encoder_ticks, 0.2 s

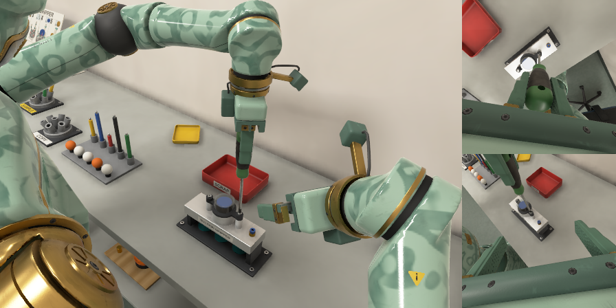R joints 38 66 0 124 -102 99 -52, 418 -259 271, 29 69 -66, 92 -39 0, 110. L joints 120 -9 -88 68 -111 119 -2, 443 -107 275, 1 0 -100, -64 -77 -1, 32. Torso joints 301. Base. Camera 80 -455 614, 57 60 -57, 75 -66 5
2478,2799,2053,3459,892,3176,1460,110,3411,1949,1048,2822,785,3406,2028,32,301,0,0,2048

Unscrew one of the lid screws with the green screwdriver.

2486,2800,2050,3458,893,3179,1462,110,3386,1946,1080,2821,729,3444,2335,0,300,0,0,2048
